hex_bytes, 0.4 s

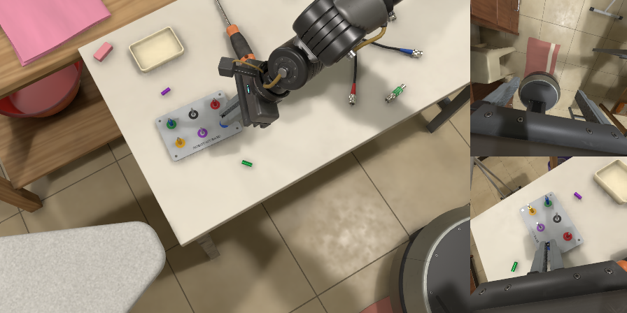R -35 811 341, -57 82 -10, -16 0 99, 7. L 300 724 -232, 0 100 0, -49 0 87, 110. Camera 1671, -2 95 30, 100 2 0

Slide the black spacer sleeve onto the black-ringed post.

8FA826737800800800FF9800800800800800800000
